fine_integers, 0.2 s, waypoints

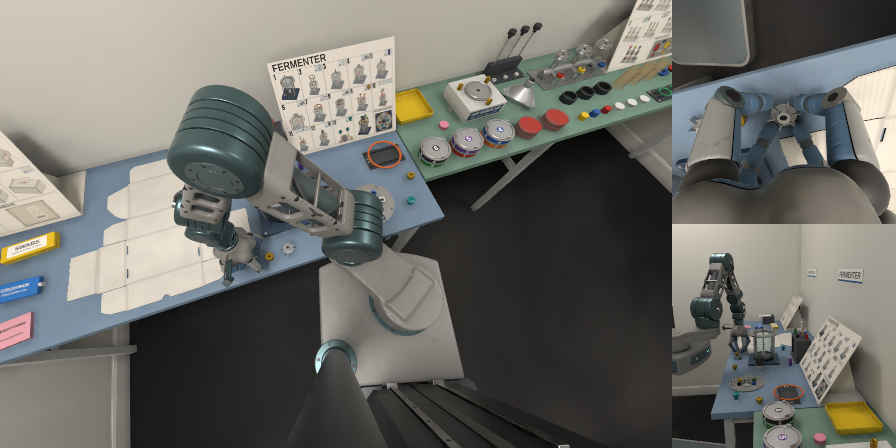R 223 414 20, 0 -1 -100, 68 73 0, 44, tips 0 -32 157, 30 0 157, 0 31 158, -27 0 156. Base. Camera -1 160 756, 40 -3 -92, -6 -100 0
22258,41423,1979,11537,29195,-71,4416,0,-3214,15731,2972,0,15715,0,3102,15751,-2670,0,15585,0,0,0

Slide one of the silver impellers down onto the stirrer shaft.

22258,41440,2664,11536,29194,-73,2934,0,-2842,15561,3012,0,15728,0,2387,15481,-2683,0,15580,0,0,0
